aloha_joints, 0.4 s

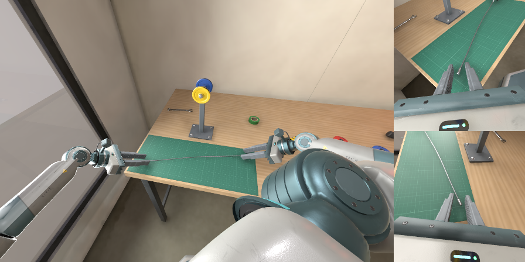R joints 103 134 -129 124 -81 31 -47, 299 -544 23, 69 26 -67, 35 -93 0, 32. L joints 59 14 -74 80 -84 54 -50, 596 -168 22, -12 -77 -63, -99 15 1, 32. Torso joints 687. Camera 114 -58 615, 54 -49 -69, -67 -74 0
[1.032, 0.246, -1.284, 1.397, -1.470, 0.936, -0.865, 0.25, 1.799, 2.334, -2.250, 2.166, -1.408, 0.539, -0.812, 0.25, 0.687]

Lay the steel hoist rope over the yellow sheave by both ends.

[1.021, 0.229, -1.288, 1.368, -1.472, 0.930, -0.884, 0.25, 1.822, 2.315, -2.292, 2.145, -1.421, 0.519, -0.813, 0.25, 0.686]
